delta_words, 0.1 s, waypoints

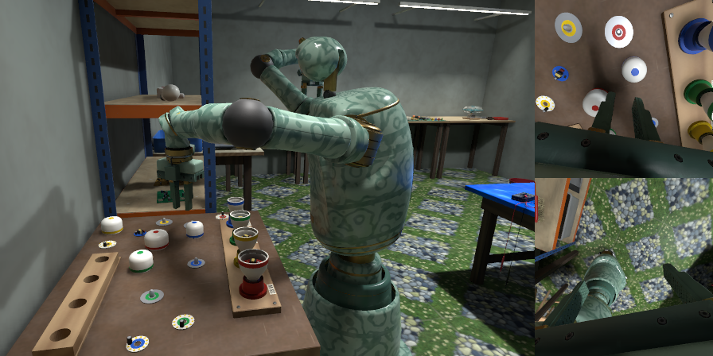R 202 75 1553, 0 100 -1, 65 1 76, 110. L -219 309 829, 1 100 0, 94 -1 -33, 26. Base. Camera 411, 0 27 96, 100 -2 0

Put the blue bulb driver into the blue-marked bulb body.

R down 1 tipaway 0 L left 48 down 6 away 15 cw 7 tipleft 1 B500500500
